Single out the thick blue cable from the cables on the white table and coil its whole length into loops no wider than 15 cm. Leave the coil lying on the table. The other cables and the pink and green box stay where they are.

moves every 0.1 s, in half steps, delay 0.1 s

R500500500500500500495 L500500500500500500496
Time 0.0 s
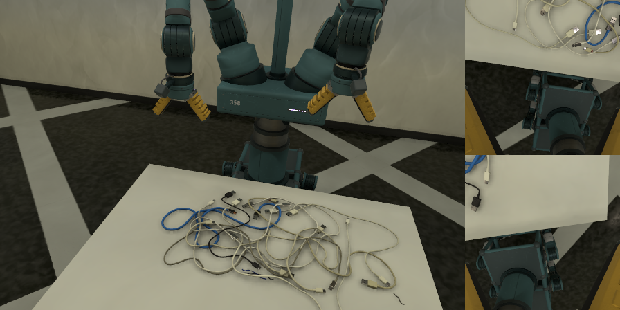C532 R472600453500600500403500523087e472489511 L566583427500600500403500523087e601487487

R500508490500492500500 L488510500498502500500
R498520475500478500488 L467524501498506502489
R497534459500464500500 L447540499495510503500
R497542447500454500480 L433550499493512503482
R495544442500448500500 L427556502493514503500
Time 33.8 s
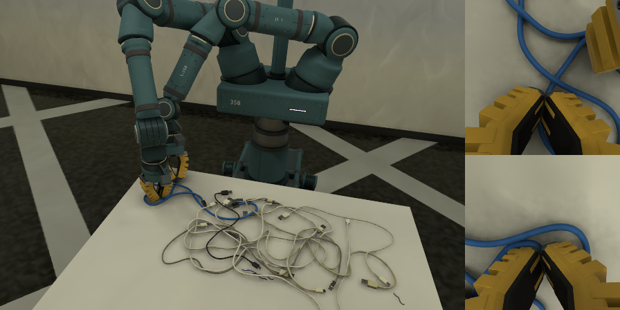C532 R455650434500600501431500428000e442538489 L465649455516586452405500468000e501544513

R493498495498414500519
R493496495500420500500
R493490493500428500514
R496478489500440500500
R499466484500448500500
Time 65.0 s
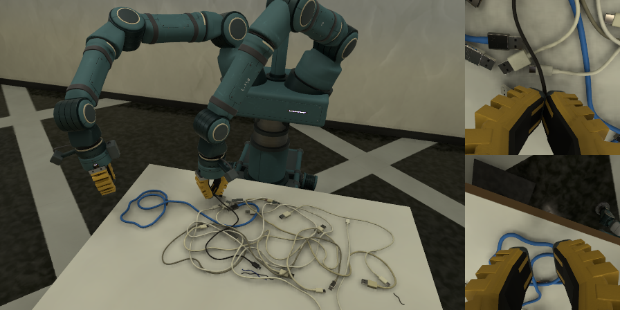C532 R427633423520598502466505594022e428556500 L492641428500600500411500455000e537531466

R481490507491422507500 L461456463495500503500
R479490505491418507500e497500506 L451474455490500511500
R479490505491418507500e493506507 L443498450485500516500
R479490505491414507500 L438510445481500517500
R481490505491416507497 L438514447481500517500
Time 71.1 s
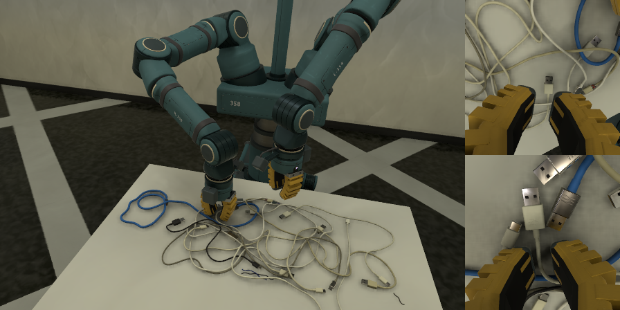C532 R498649417500600500590500457017e449570479 L536623410500600500452500588016e582520455

R498514502
hold
hold
R504512499
hold
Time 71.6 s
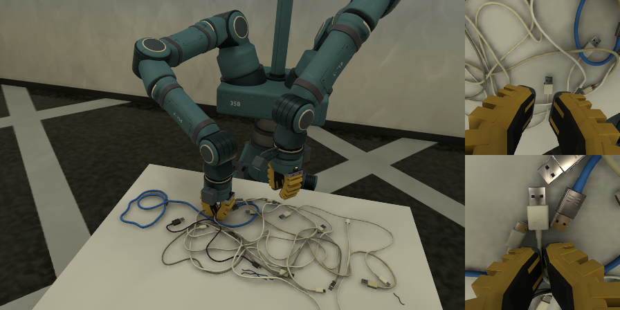C532 R497650417499600500590501457000e449570479 L536624410500600500452500588016e582520455

hold
R505496497498498498500
R505482495e493496505
R503470494498498498500
R500466498500496498500
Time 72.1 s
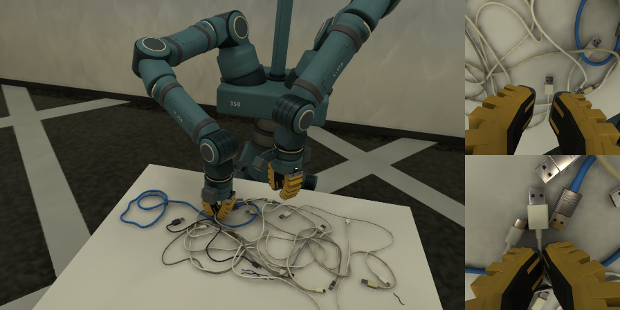C532 R498648417500600500591500458000e449570479 L536624410500600500452500588016e582520455

R500468498500496500500
R501476496
R500486498
hold
hold
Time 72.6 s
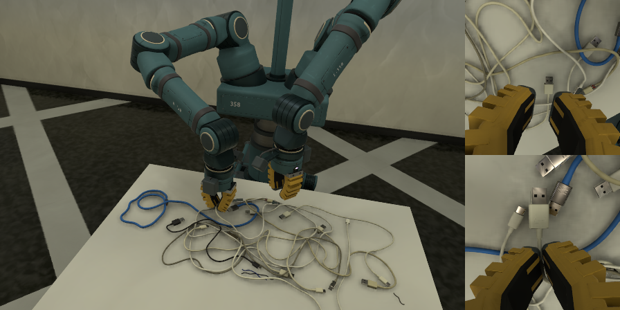C532 R498641416500600500592500460001e448566479 L536624410500600500452500588016e582520455

hold
R498490489499494494500
R497480479498488486500
R497474471497484479500
R495474467498480475500 L498502500
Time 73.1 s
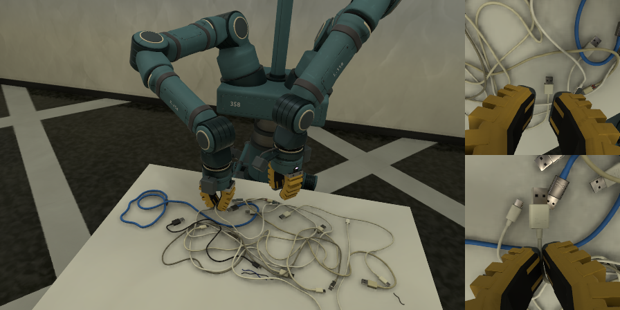C532 R497639414505600499593495464001e448566480 L536624410500600500452500588016e582520455

R492480462496480473500 L488510500
R493488458494482473500 L474520500500498500500
R493496454492482472500e508542499 L464530498500496500500
R493500456492484474500 L458536497500496500500
R492502460494486477500 L452536498
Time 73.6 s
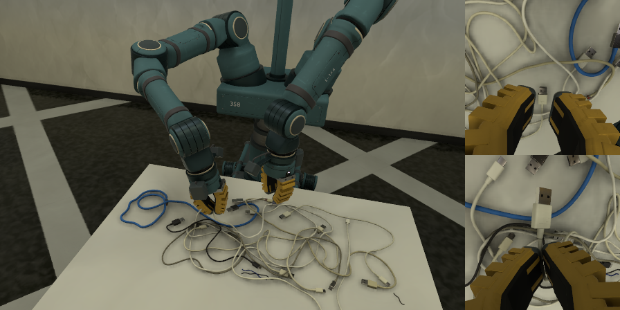C532 R495635402533595498593468484001e449575480 L530629410500600500450500587016e576526453

R494502465493486481500 L452536498500498500500
R496502473494490485500 L458532499498496500500
R497500479496494487500 L464528498
R498500489 L472522499500498500500
R499500496498498498500 L480518499
